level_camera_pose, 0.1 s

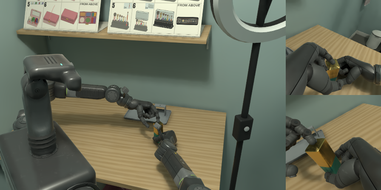R 35 789 989, -51 50 70, 81 0 59, 19, tips 15 25 124, 15 71 125, 7 45 63, -10 43 55, -22 42 51. L 8 702 981, 41 72 -56, -84 5 -55, 25, tips 15 -19 125, 15 -75 126, 7 -44 74, -10 -40 66, -22 -39 60. Base. Camera 1616, -2 49 87, 100 5 0
R509697497449550570581500559019t500500500i500500500m500500500r500500500l500500500 L502676495541572444416505445025t500500500i500500500m500500500r500500500l500500500 B500500500

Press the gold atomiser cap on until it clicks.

R509697498449550570581500559020t500498500i500501500m500499500 L502676495537573443416500445026i495499500r500500499
